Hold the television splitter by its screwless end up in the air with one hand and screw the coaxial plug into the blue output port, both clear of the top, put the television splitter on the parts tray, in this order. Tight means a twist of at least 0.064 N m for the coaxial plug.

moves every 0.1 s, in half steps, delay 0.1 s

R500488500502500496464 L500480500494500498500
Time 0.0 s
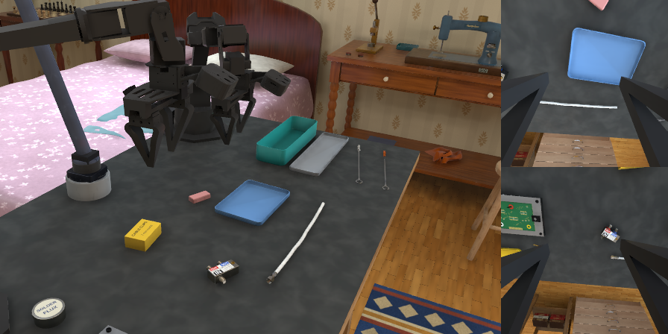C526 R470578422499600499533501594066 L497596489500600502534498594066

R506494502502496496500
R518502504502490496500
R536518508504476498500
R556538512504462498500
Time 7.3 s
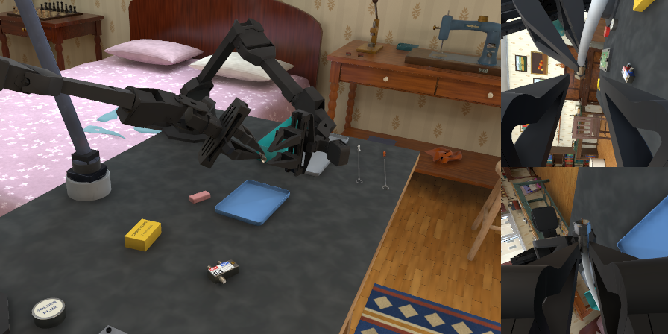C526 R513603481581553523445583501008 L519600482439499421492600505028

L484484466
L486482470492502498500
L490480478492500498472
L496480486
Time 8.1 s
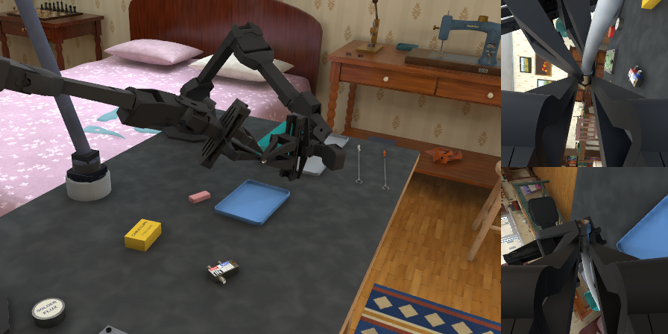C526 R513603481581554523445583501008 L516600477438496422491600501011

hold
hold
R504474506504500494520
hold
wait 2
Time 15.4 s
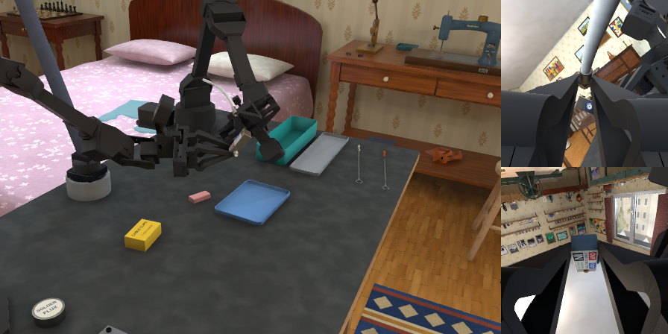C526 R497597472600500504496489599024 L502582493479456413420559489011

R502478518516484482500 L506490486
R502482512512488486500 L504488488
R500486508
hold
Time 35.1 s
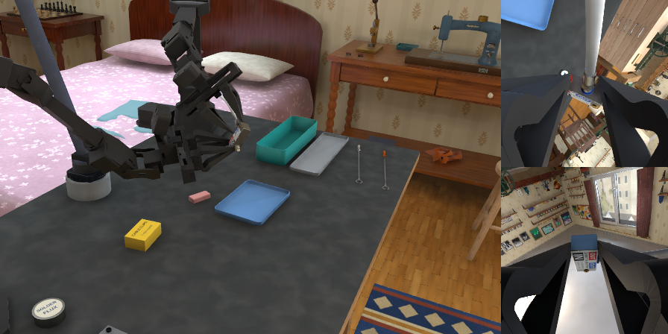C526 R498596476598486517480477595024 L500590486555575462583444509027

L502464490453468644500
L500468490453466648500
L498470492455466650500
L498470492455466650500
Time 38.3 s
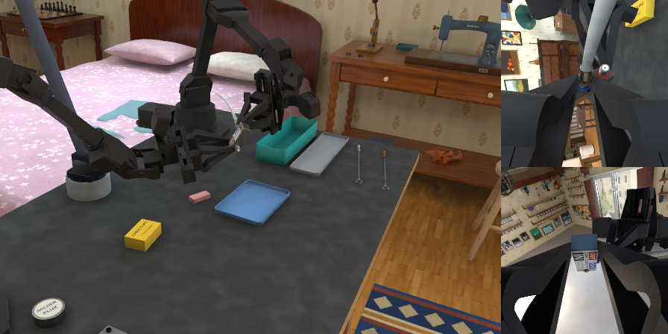C526 R498596476598486517480477595024 L502585485446532422520595526011

L486464498529528356500
L488466498529528356500
L492468500529528356500
L496472500529528358500
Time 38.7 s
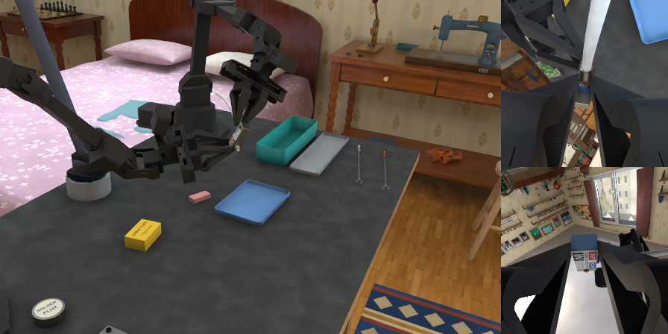C526 R498596476598486517480477595024 L500586485472574439576556533011

L500490502533530358500
L504506502537530362500
L506508504535528370500
L508506506532524384500
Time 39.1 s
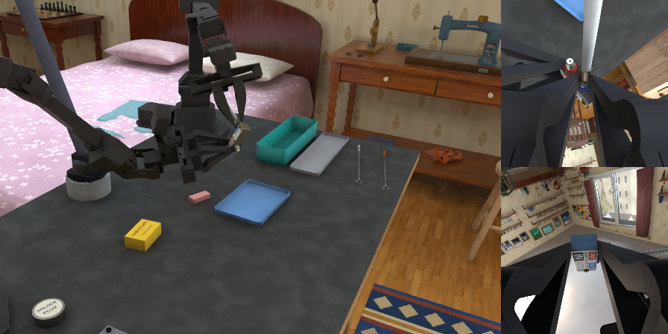C526 R498596476598486517480477595024 L499589486534584458594472520011

L508502504526520408500
L506498504518514436516
L504496502512508462500
hold
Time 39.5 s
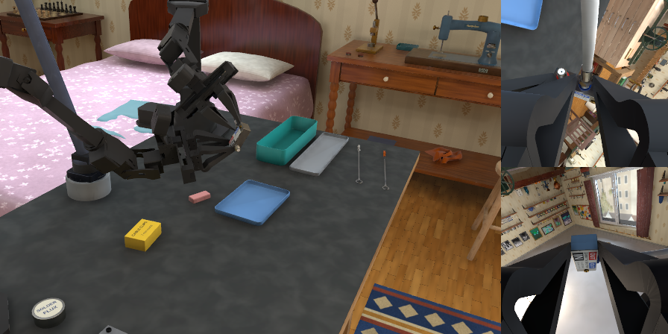C526 R498596476598486517480477595024 L500590486566565462571430504019

hold
L504488500496498498500
L502472500488496514500
L502456498478492536500
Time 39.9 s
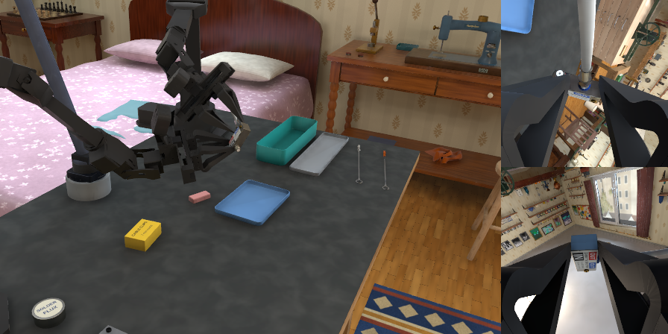C526 R498596476598486517480477595024 L500590486569562463568426502027

L504446496466486574500
L504440494454478610500
L504450492451472632500
L502462490453468644500
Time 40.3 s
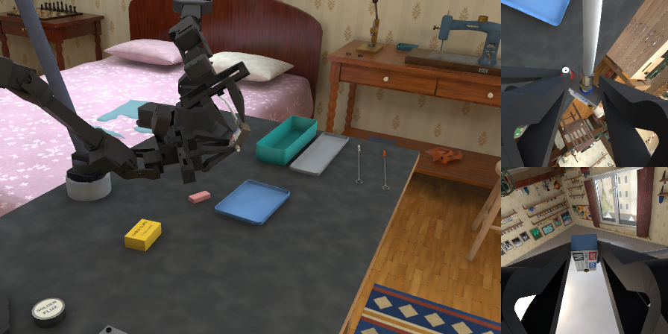C526 R498596476598486517480477595024 L500590486542582460591461514027

L498466490453468648500
L496468492453468650500
L498470492453468650500
L504476494455468650500
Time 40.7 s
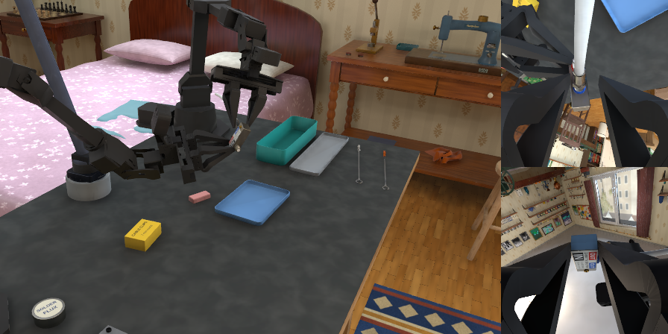C526 R498596476598486517480477595024 L501588485481580443585542531027

L508476496455466650500
L510476496455466650500
L514478498455466648500
L516482500455468644500
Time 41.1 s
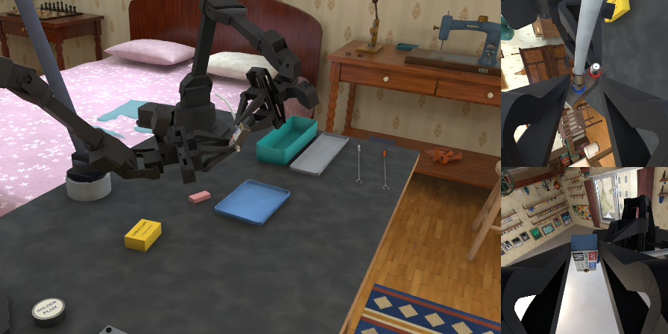C526 R498596476598486517480477595024 L502587485445532423520595526027

L514486502457470632500
L512488502462474614500
L510490502472480586500
L504490502480486558500
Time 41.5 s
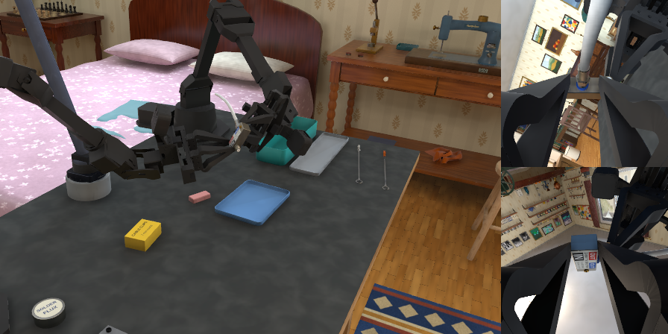C526 R498596476598486517480477595024 L504587485455478414449586504027

L504490502488490532500
L504490502492494516500
hold
hold
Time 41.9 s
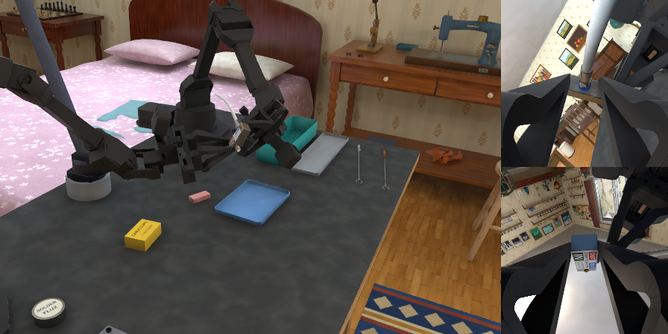C526 R498596476598486517480477595024 L504586485465465413434575497027

L498492502496500502474
hold
hold
L498492500498500500500
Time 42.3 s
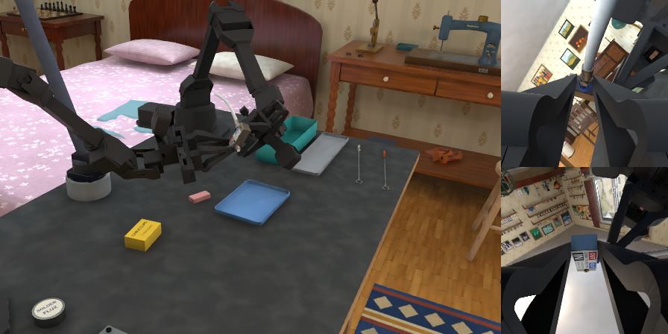C526 R498596476598486517480477595024 L504587486465465413433574497011

hold
hold
L500488500498500498500
L500472502496500488500
L502458502496502474500
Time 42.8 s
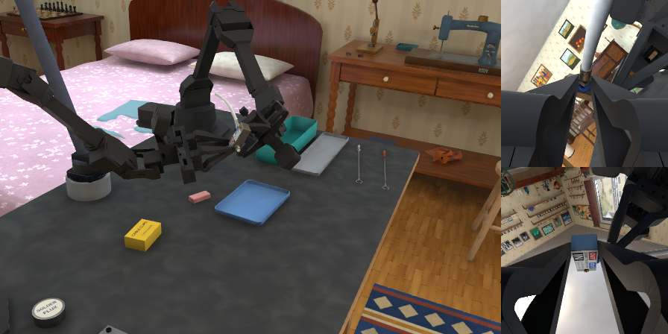C526 R498596476598486517480477595024 L504587486465465413433574497011

L500452500502506450500
L498450500510510428500
L492450498518516402500
L490450498524522380500
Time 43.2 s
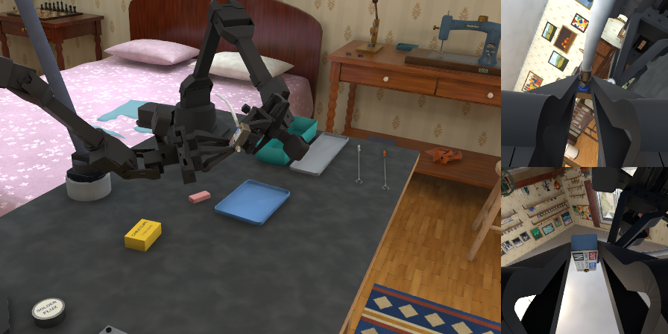C526 R498596476598486517481477595024 L504586485454480413452587505011

L484452498527524366500
L480456498529526358500
L480458498529526356500
L482460498529528356500
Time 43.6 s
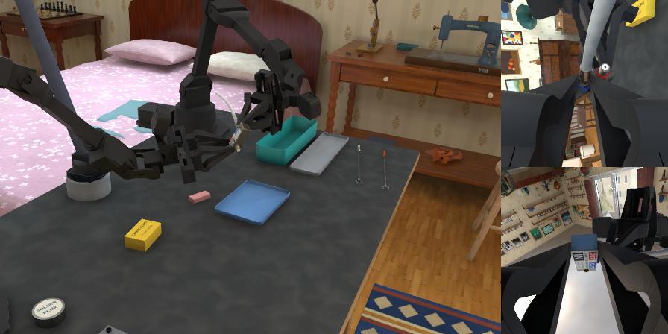C526 R498596476598486517480477595024 L502586485446532422519595525011

L484464498529528356500
L488466498529528356500
L492468500529528356500
L496472500529528358500
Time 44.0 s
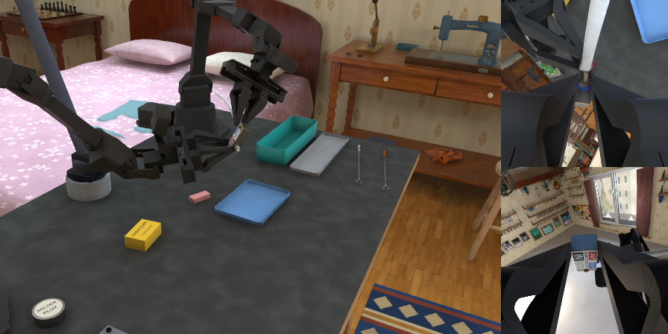C526 R498596476598486517480477595024 L500587485478577441582548532011

L500490502533530358500
L504506502537530360500
L506508504535528370500
L508506504532524384500
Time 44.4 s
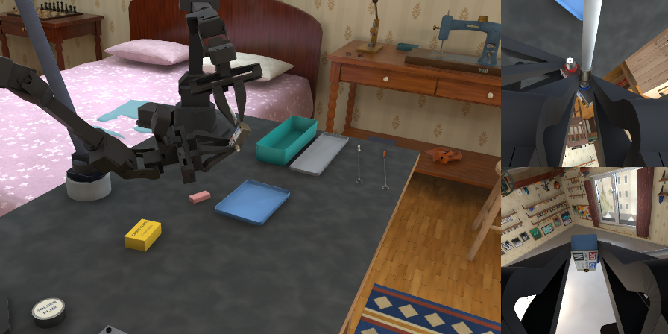C526 R498596476598486517480477595024 L499588486534584457594472519011

L508502504526518410500
L506498504518512436516
L504496502510508462500
L504494502
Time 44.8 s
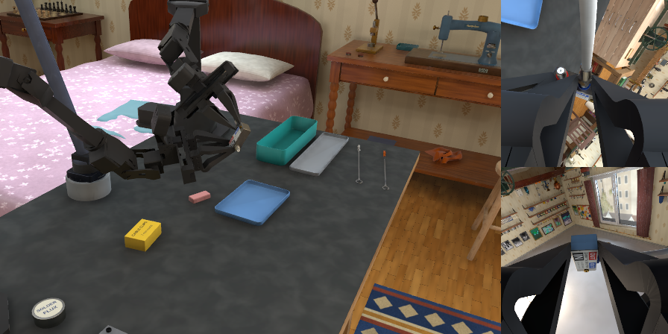C526 R498596476598486517480477595024 L500590486566565462571430504017

hold
L504488500498500498500
L502472498488496514500
L502456498478492536500
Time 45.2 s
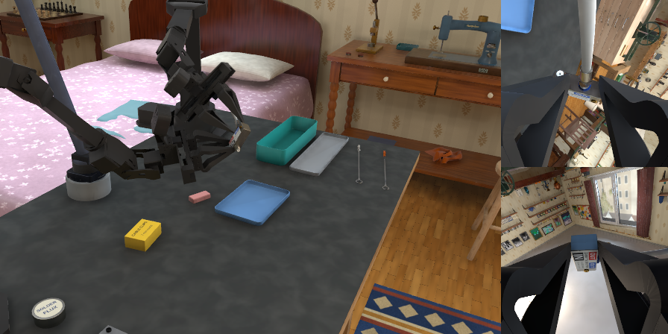C526 R498596476598486517480477595024 L500590486569562462568426502027

L502446494466486574500
L502440494456478610500
L502450492453472634500
L504462490453468644500
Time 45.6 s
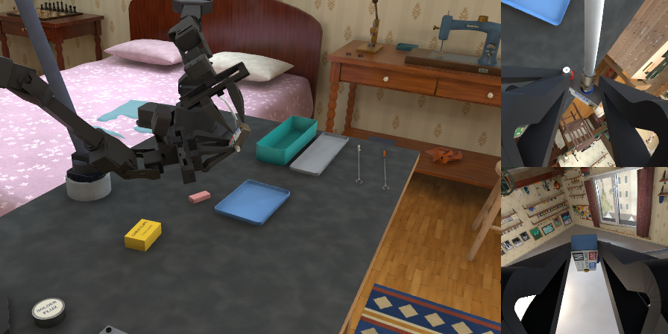C526 R498596476598486517480477595024 L500590486548578461587452511027

L500468490453466648500
L498468492453468648500
L498472492453468650500
L502476494455468650500
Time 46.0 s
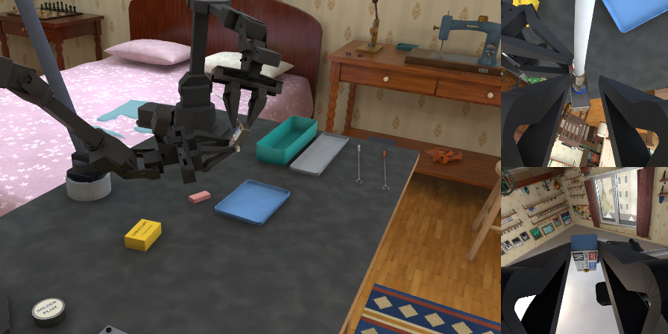C526 R498596476598486517480477595024 L501588485481580443585542531027

L508476496455468650500
L510474496455468648500
L514478498453466648500
L518480500455466646500
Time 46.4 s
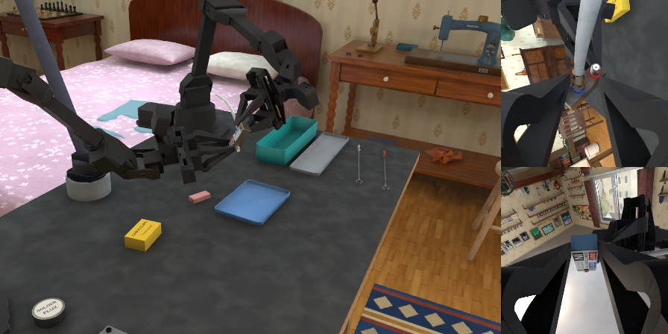C526 R498596476598486517480477595024 L502587485445532423520595525027

L516486502459470632500
L514488502464474614500
L510490502472480584500
L504490502478486558500
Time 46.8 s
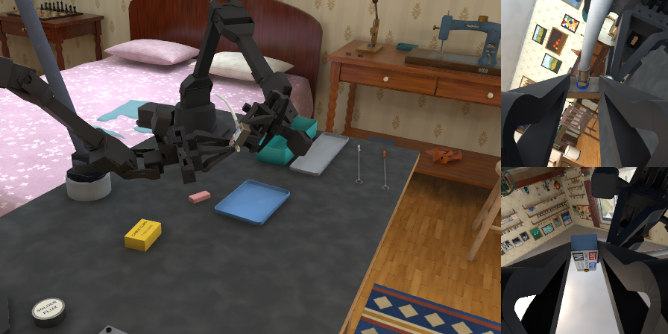C526 R498596476598486517480477595024 L504587485455478413449586504027

L502490502486492534500
hold
hold
hold
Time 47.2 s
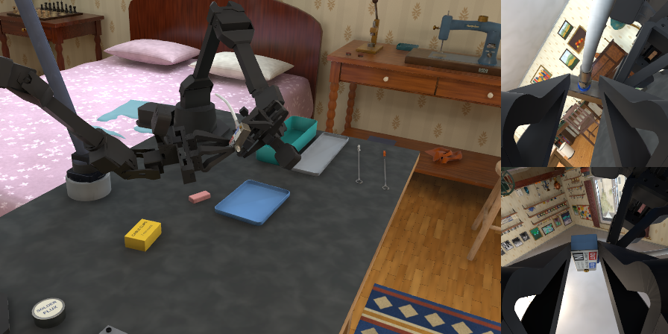C526 R498596476598486517480477595024 L504587485464465413434575497027

L500492500498500500474
hold
hold
hold
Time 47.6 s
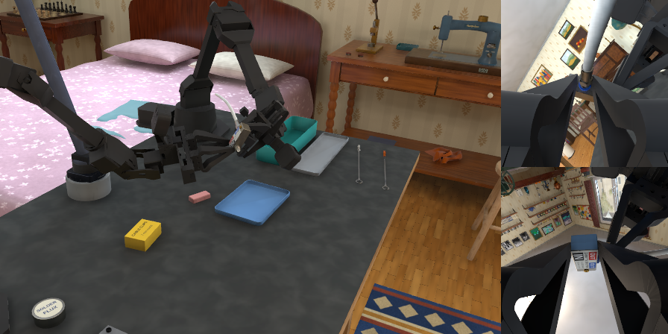C526 R498596476598486517480477595024 L504587485465464413433574497011

hold
hold
L500488502
L500474502496500488500
L502458502496502474500
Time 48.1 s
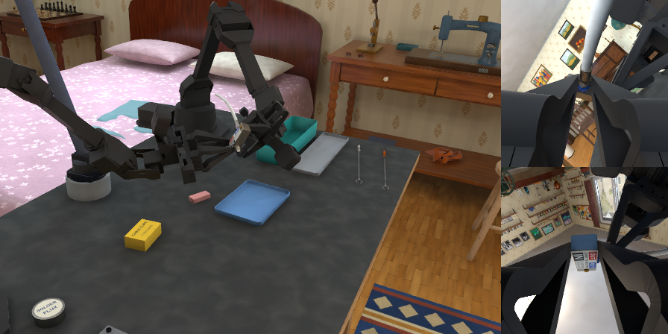C526 R498596476598486517480477595024 L504587485465464413433574497011

L500454500502506452500
L498452500510510430500
L494450500518516402500
L490452498524522380500
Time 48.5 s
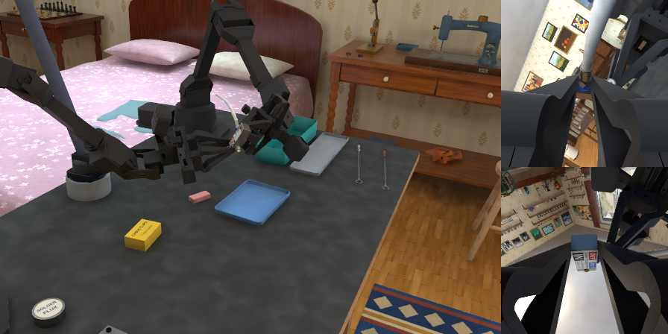C526 R498596476598486517481477595024 L504586485454479414451587505011

L484452498527526366500
L482456498527526360500
L480460498527526356500
L482462498527528354500
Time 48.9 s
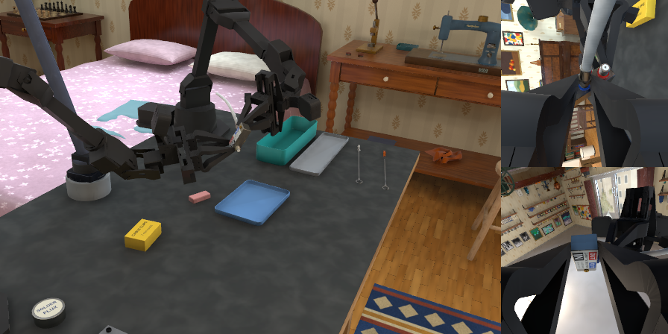C526 R498596476598486517480477595024 L502586485445531422518595525011

L484464498529528354500
L488466498529528356500
L492468500529526356500
L494472500529528356500
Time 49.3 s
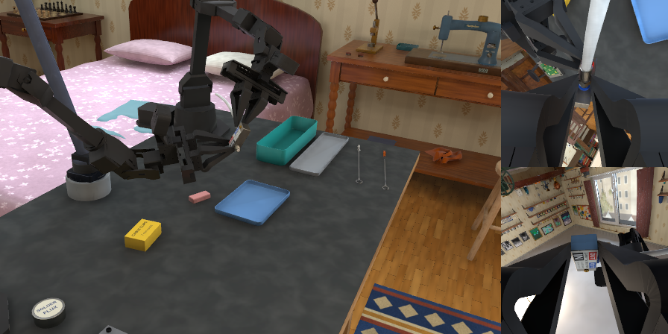C526 R498596476598486517480477595024 L500587485477577441581549532011

L500490502533530358500
L504506502537530360500
L506508504535528370500
L508506504532526382500
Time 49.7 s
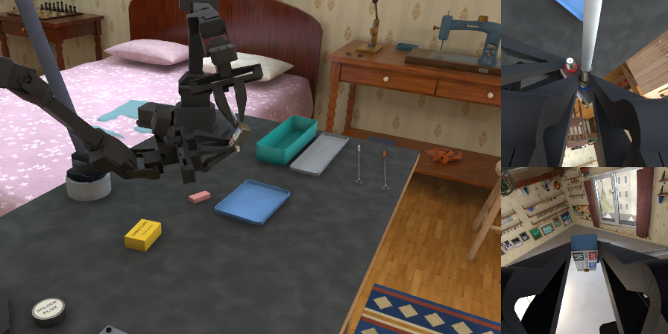C526 R498596476598486517480477595024 L499589485533584457594473520011

L508502504526520408500
L506498502518514434516
L504496502510508462500
hold
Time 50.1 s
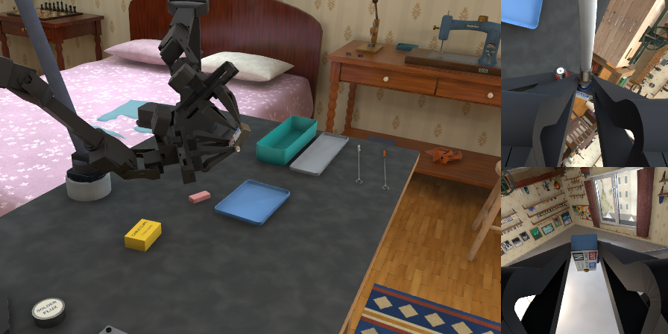C526 R498596476598486517480477595024 L500590486566565462571430504017

hold
L504488500498500500500
L502472500490496514500
L502456498480492536500
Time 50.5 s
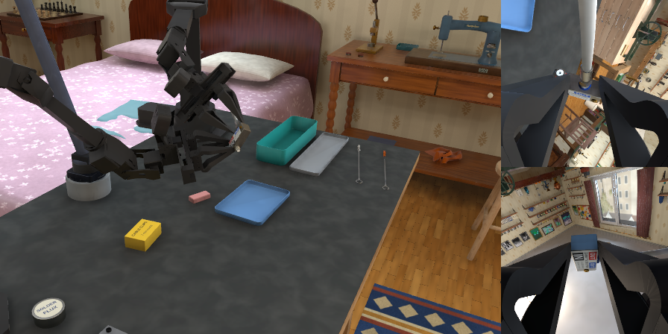C526 R498596476598486517480477595024 L500590486568563462568427502027

L504444494466484574500
L502440494456478608500
L502450492453472634500
L504462492453468644500
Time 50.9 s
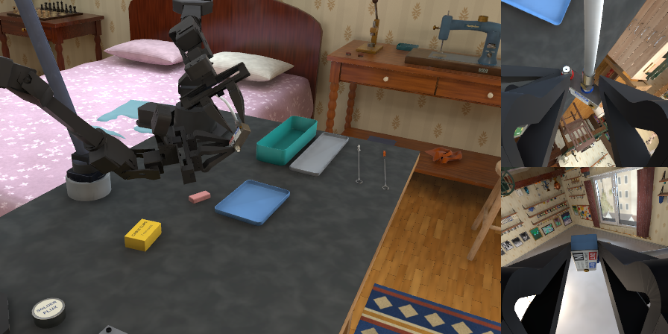C526 R498596476598486517480477595024 L500590486541582460591461514027

L500468492453468648500
L496468492453468650500
L498470492453468650500
L502476494455468652500
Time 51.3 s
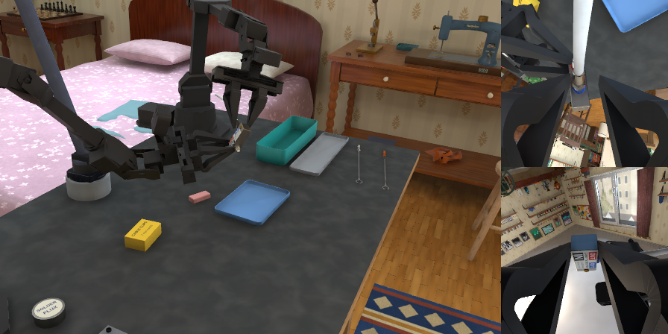C526 R498596476598486517480477595024 L501588485481580443585542531027

L506476494455468650500
L512476496455468650500
L514478498455468648500
L516480500455468646500
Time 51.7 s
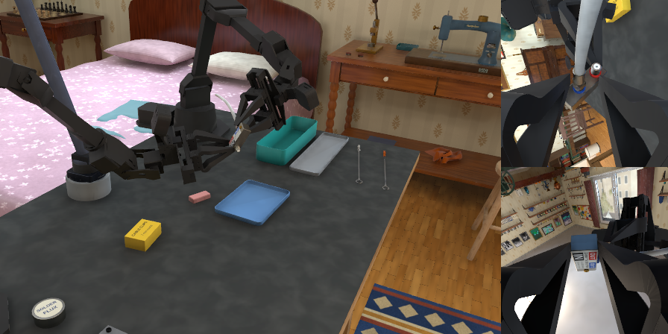C526 R498596476598486517480477595024 L502587485444531423519595525027

L516484502459470632500
L514488502464474614500
L510490502472480584500
L504492502480486558500
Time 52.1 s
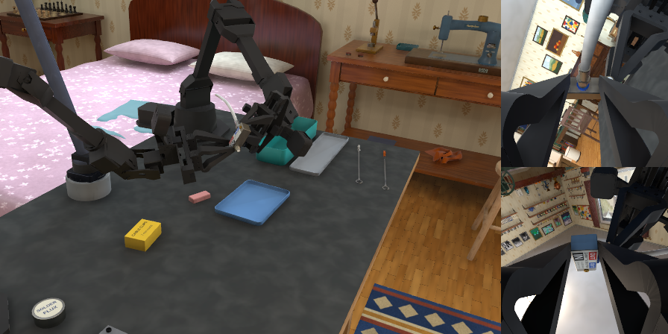C526 R498596476598486517480477595024 L504587485455477414449586504027

L502490502488492534500
hold
hold
L500492502496498502500
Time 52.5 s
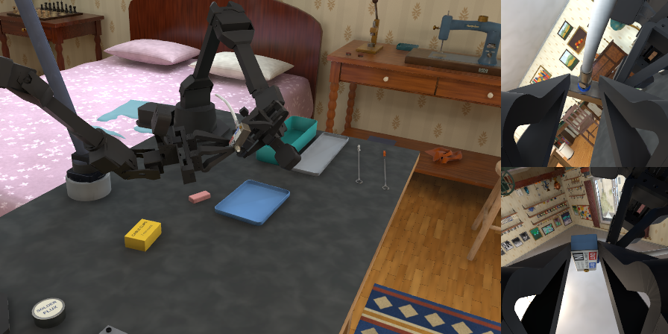C526 R498596476598486517480477595024 L504587485464464414433574497027

hold
hold
L498490498496500498500
L498486498494500498474
hold
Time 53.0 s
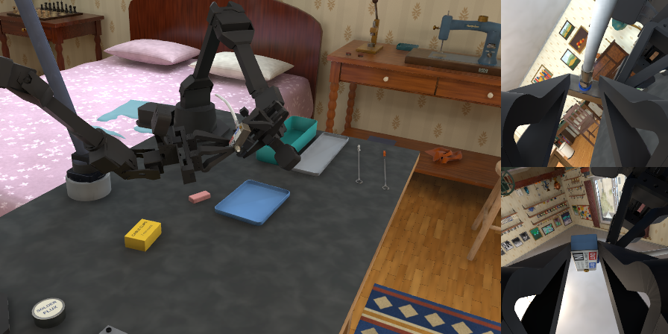C526 R498596476598486517480477595024 L504587485465464414433574496027

hold
hold
hold
hold
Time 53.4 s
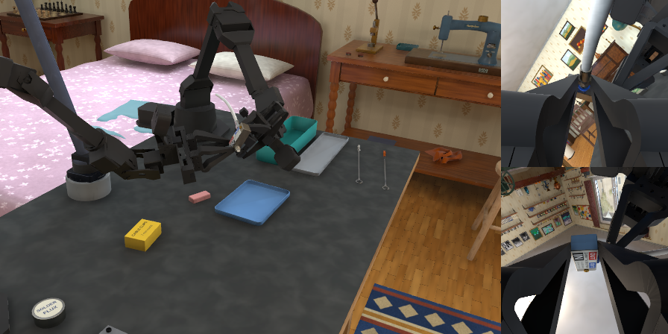C526 R498596476598486517480477595024 L504587485465464414433574496011

L500482498496500494500
L500472498496500486500
L500460500498502472500
L498456500504506452500
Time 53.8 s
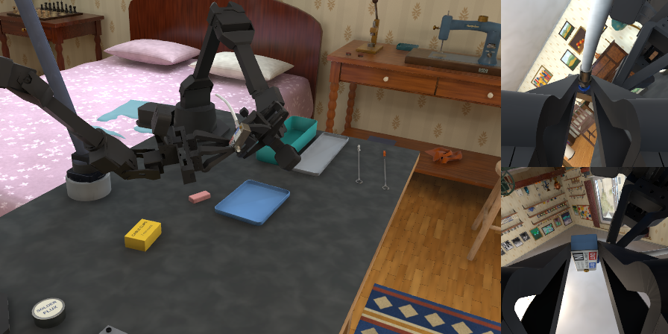C526 R498596476598486517481477595024 L504587485464464414434575497011

L496454500510510430500
L492454498518516402500
L490454498524522380500
L484454498527524364500
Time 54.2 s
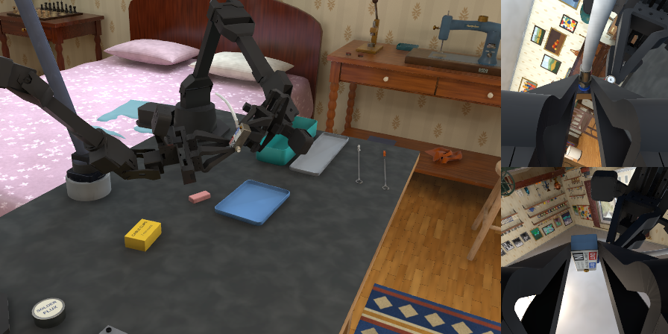C526 R498596476598486517481477595024 L504586485449489414464593509011

L480458498529526358500
L480460498529526356500
L482462498529528356500
L486464498529528356500
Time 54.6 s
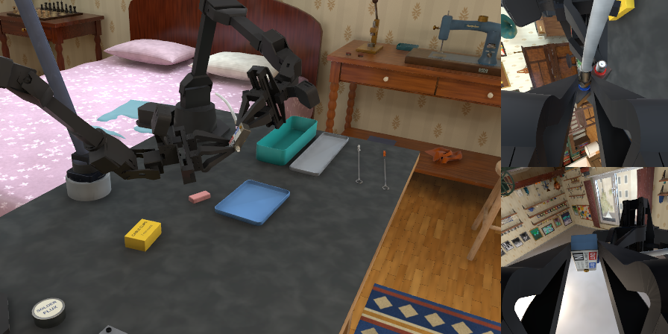C526 R498596476598486517480477595024 L501586485449545426537588528011

L488466498529528356500
L492468500527526356500
L496472500529528356500
L500490502533528358500
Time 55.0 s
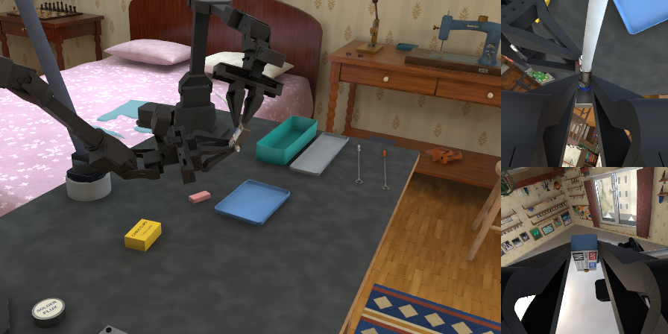C526 R498596476598486517480477595024 L500587485490583445590531530011

L504506502537530360500
L506506504535528370500
L506504504532524384500
L506502504524518410500
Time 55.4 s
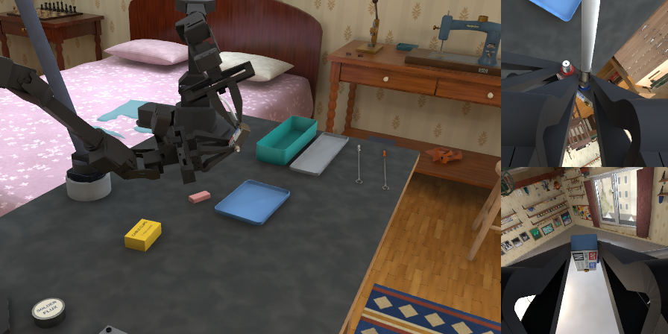C526 R498596476598486517480477595024 L500589485546579459589456514011

L506498502518514434516
L504496502510508462500
hold
hold
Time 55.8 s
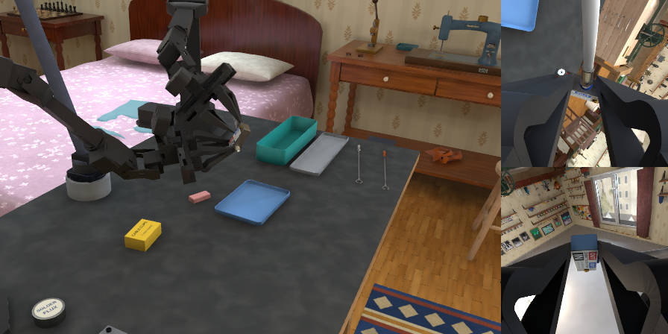C526 R498596476598486517480477595024 L500590486568563462569428503026

L504488500498500498500
L502472498490498514500
L502456498478494536500
L504446494466486574500
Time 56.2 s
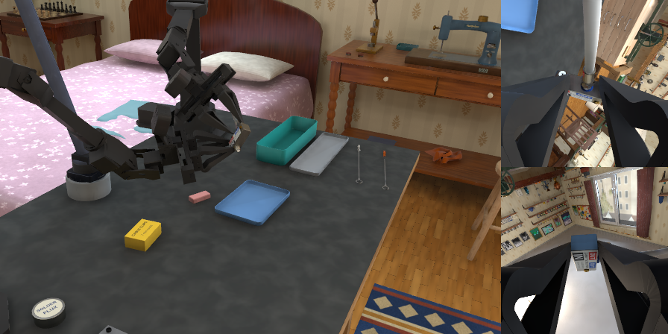C526 R498596476598486517480477595024 L500591486566565463571429502026

L502442494456478608500
L502452492453472632500
L504464490453468644500
L500468490453468648500
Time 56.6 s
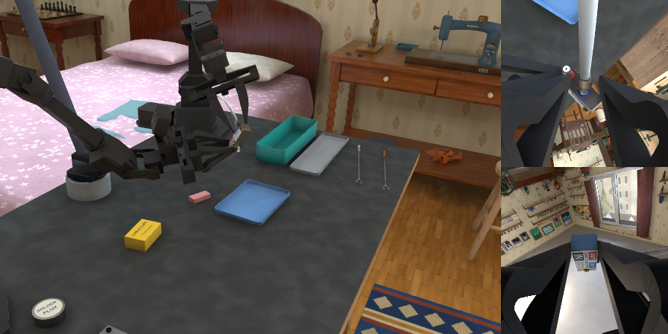C526 R498596476598486517481477595024 L500591486527586457596480520027

L498468492453468650500
L498470490455468650500
L500474494455468652500
L504474494455468650500
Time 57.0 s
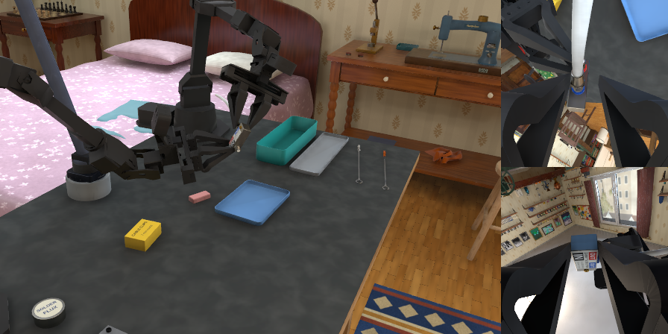C526 R498596476598486517481477595024 L501588485474576440580552531027

L510476496455468650500
L514478498455468648500
L516482500455468646500
L516484502459470632500
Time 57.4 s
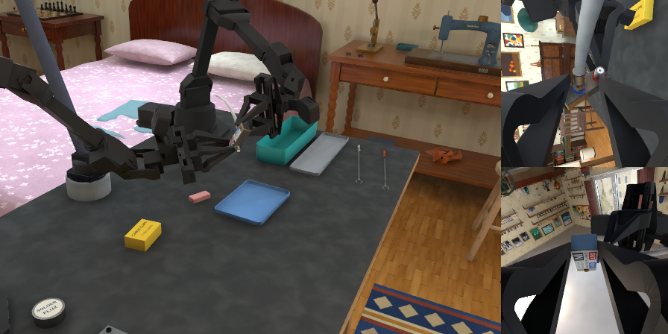C526 R498596476598486517481477595024 L502587485443516420499598520027

L512488502464474614500
L506490502472480586500
L502492500480486560500
L502490502486492534500
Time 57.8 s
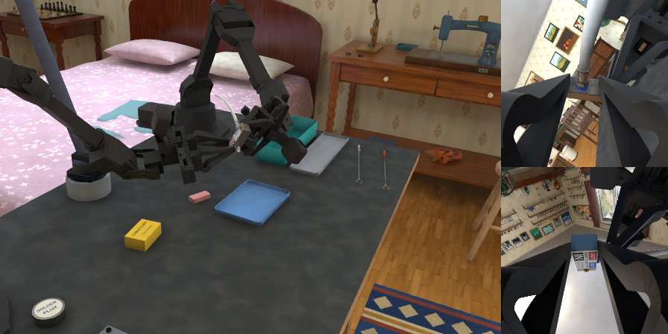C526 R498596476598486517481477595024 L504587485459471414441581501026

hold
hold
hold
L500482500
